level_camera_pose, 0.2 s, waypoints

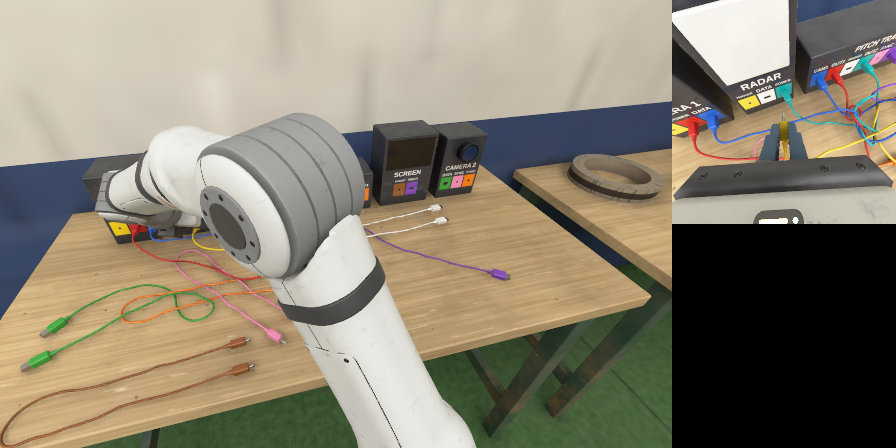R -307 427 557, 4 73 68, 100 0 -5, 12. Base. Head -12 38. Camera 530, 0 61 79, 100 0 0
R423607389504573568600500495012 B500500500 E500500

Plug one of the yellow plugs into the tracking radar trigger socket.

R413610395487573567598501518000
